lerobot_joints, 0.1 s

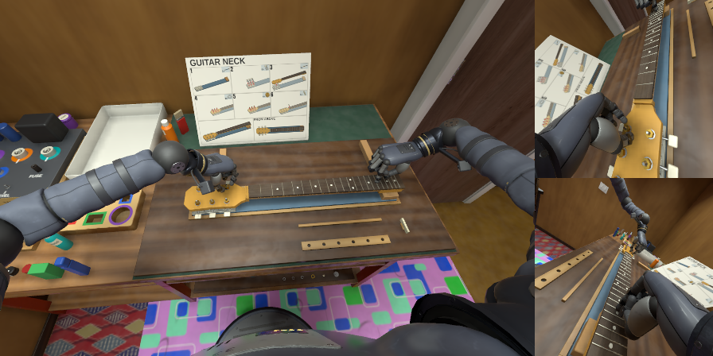R joints 43 61 -54 59 132 -86 -101, 469 -396 931, -6 34 -94, 9 94 33, 0, tips 21 44 80, 19 40 121, 6 43 75, -10 40 66, -22 39 60. L joints 59 36 -79 98 61 -49 6, 521 48 923, -1 0 -100, -55 83 0, 9, tips 15 -30 124, 15 -64 125, 7 -43 73, -10 -40 64, -22 -40 58. Torso joints 789. Base. Head -9 54. Camera 121 -11 1493, 58 -9 -81, -16 -99 0
{"right_j1.pos": 42.9, "right_j2.pos": 61.1, "right_j3.pos": -54.2, "right_j4.pos": 58.9, "right_j5.pos": 131.5, "right_j6.pos": -86.5, "right_j7.pos": -101.4, "right_grip.pos": 0, "right_thumb_x.pos": 21.0, "right_thumb_y.pos": 44.2, "right_thumb_z.pos": 80.2, "right_index_x.pos": 18.7, "right_index_y.pos": 39.6, "right_index_z.pos": 121.1, "right_middle_x.pos": 5.8, "right_middle_y.pos": 43.2, "right_middle_z.pos": 74.5, "right_ring_x.pos": -10.0, "right_ring_y.pos": 40.2, "right_ring_z.pos": 66.0, "right_little_x.pos": -22.0, "right_little_y.pos": 38.8, "right_little_z.pos": 60.1, "left_j1.pos": 59.1, "left_j2.pos": 36.0, "left_j3.pos": -79.4, "left_j4.pos": 97.9, "left_j5.pos": 61.4, "left_j6.pos": -48.6, "left_j7.pos": 5.6, "left_grip.pos": 9, "left_thumb_x.pos": 15.3, "left_thumb_y.pos": -29.7, "left_thumb_z.pos": 123.9, "left_index_x.pos": 15.1, "left_index_y.pos": -64.0, "left_index_z.pos": 125.2, "left_middle_x.pos": 6.6, "left_middle_y.pos": -43.3, "left_middle_z.pos": 72.7, "left_ring_x.pos": -9.7, "left_ring_y.pos": -40.2, "left_ring_z.pos": 64.2, "left_little_x.pos": -21.5, "left_little_y.pos": -39.7, "left_little_z.pos": 57.6, "t1.pos": 789.2, "forward.pos": 0.0, "left.pos": 0.0, "turn_left.pos": 0.0, "pan.pos": -9.0, "tilt.pos": 54.0}

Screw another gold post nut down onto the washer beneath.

{"right_j1.pos": 42.9, "right_j2.pos": 60.6, "right_j3.pos": -54.4, "right_j4.pos": 58.1, "right_j5.pos": 131.3, "right_j6.pos": -86.6, "right_j7.pos": -101.8, "right_grip.pos": 0, "right_thumb_x.pos": 21.0, "right_thumb_y.pos": 44.3, "right_thumb_z.pos": 80.3, "right_index_x.pos": 18.6, "right_index_y.pos": 38.2, "right_index_z.pos": 119.9, "right_middle_x.pos": 5.8, "right_middle_y.pos": 43.1, "right_middle_z.pos": 74.6, "right_ring_x.pos": -10.0, "right_ring_y.pos": 40.2, "right_ring_z.pos": 65.9, "right_little_x.pos": -22.5, "right_little_y.pos": 38.3, "right_little_z.pos": 60.5, "left_j1.pos": 53.4, "left_j2.pos": 33.7, "left_j3.pos": -75.1, "left_j4.pos": 103.3, "left_j5.pos": 37.6, "left_j6.pos": -60.2, "left_j7.pos": 38.5, "left_grip.pos": 10, "left_thumb_x.pos": 15.1, "left_thumb_y.pos": -29.6, "left_thumb_z.pos": 123.9, "left_index_x.pos": 14.3, "left_index_y.pos": -65.3, "left_index_z.pos": 125.5, "left_middle_x.pos": 6.8, "left_middle_y.pos": -43.4, "left_middle_z.pos": 72.4, "left_ring_x.pos": -9.8, "left_ring_y.pos": -40.4, "left_ring_z.pos": 63.9, "left_little_x.pos": -21.3, "left_little_y.pos": -39.7, "left_little_z.pos": 57.8, "t1.pos": 789.1, "forward.pos": 0.0, "left.pos": 0.0, "turn_left.pos": 0.0, "pan.pos": -9.0, "tilt.pos": 54.0}
